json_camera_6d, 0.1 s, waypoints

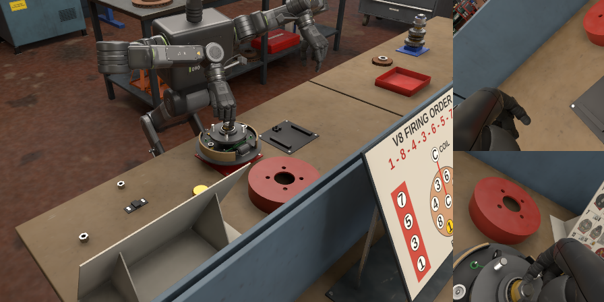R 5 -93 1307, 3 82 57, 34 53 -78, 8, tips 11 31 123, 16 63 125, 7 45 63, -10 43 56, -22 41 51. L 308 -311 1451, 2 81 58, -57 -47 67, 31, tips 15 -15 125, 15 -78 125, 6 -43 74, -10 -40 66, -22 -39 60. Base. Camera 1639, -3 -81 -58
{"right": {"position": [0.005, -0.093, 1.307], "rotation": [0.940, -0.216, 0.263, 0.340, 0.530, -0.777], "gripper": 0.008, "thumb": [0.011, 0.031, 0.123], "index": [0.016, 0.063, 0.125], "middle": [0.007, 0.045, 0.063], "ring": [-0.010, 0.043, 0.056], "little": [-0.022, 0.041, 0.051]}, "left": {"position": [0.308, -0.311, 1.451], "rotation": [-0.820, 0.348, -0.454, -0.572, -0.467, 0.674], "gripper": 0.031, "thumb": [0.015, -0.015, 0.125], "index": [0.015, -0.078, 0.125], "middle": [0.006, -0.043, 0.074], "ring": [-0.010, -0.040, 0.066], "little": [-0.022, -0.039, 0.060]}, "base": [0.000, 0.000, 0.000]}

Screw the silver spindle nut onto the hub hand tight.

{"right": {"position": [0.004, -0.092, 1.306], "rotation": [0.967, -0.167, 0.192, 0.253, 0.554, -0.793], "gripper": 0.000, "thumb": [0.023, 0.065, 0.107], "index": [0.022, 0.030, 0.109], "middle": [0.007, 0.045, 0.062], "ring": [-0.010, 0.043, 0.055], "little": [-0.021, 0.041, 0.051]}, "left": {"position": [0.307, -0.311, 1.451], "rotation": [-0.820, 0.345, -0.457, -0.573, -0.463, 0.677], "gripper": 0.030, "thumb": [0.016, -0.016, 0.124], "index": [0.015, -0.078, 0.125], "middle": [0.006, -0.043, 0.074], "ring": [-0.010, -0.041, 0.066], "little": [-0.021, -0.039, 0.060]}, "base": [0.000, 0.000, -0.001]}
